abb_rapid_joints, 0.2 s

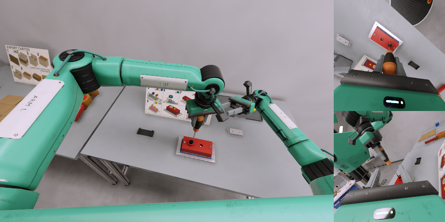R joints 31 45 -27 78 -38 100 -65, 533 -286 224, -35 94 2, 86 33 -39, 55. L joints 93 -1 -94 96 -88 86 -75, 456 -146 241, 0 0 -100, -16 99 0, 29. Torso joints 751. Base. Head -2 49. Camera 134 -7 689, 66 -2 -75, -4 -100 0
T_ROB_R: MoveAbsJ [30.8,45.0,-27.5,77.7,-37.8,100.4,-64.9], vmax, fine, tool0;
T_ROB_R: g_MoveTo 55.5;
T_ROB_L: MoveAbsJ [92.7,-0.6,-94.0,95.6,-87.9,85.6,-74.8], vmax, fine, tool0;
T_ROB_L: g_MoveTo 28.8;
Set_torso [750.8];
Set_base [0.0,0.0,0.0];
Set_head [-2.3,48.6];

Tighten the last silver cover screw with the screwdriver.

T_ROB_R: MoveAbsJ [30.9,45.1,-27.3,78.2,-37.6,100.3,-64.3], vmax, fine, tool0;
T_ROB_L: MoveAbsJ [93.9,-2.6,-94.1,94.1,-86.5,85.3,-49.0], vmax, fine, tool0;
T_ROB_L: g_MoveTo 0.0;
Set_torso [745.2];
Set_base [0.0,0.1,0.0];
Set_head [-2.4,48.6];
